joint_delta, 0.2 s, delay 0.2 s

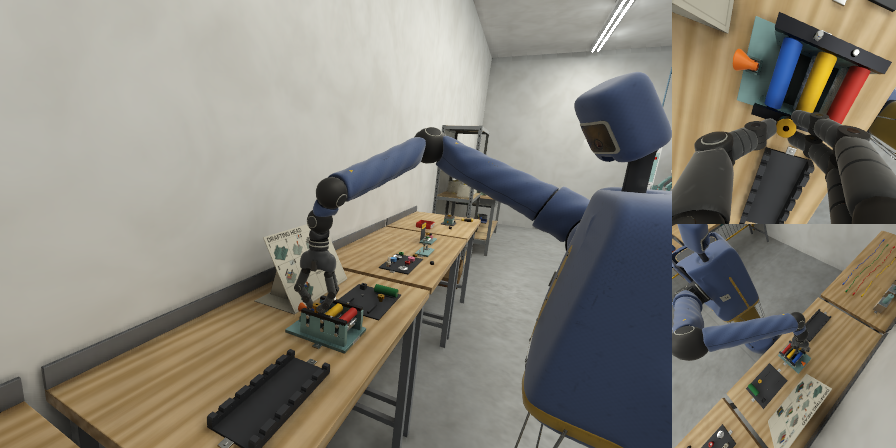R joints 115 4 -116 93 -64 24 -26, 747 145 983, 0 1 -100, -91 -41 0, 14, tips 0 -20 175, 15 19 177, -15 16 177. Torso joints 655. Base. Camera 125 909 1455, 58 -79 -21, -80 -60 5

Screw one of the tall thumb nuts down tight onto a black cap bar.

R473512538497455476920486t500522490i500484493m500486494 T501 B500500500
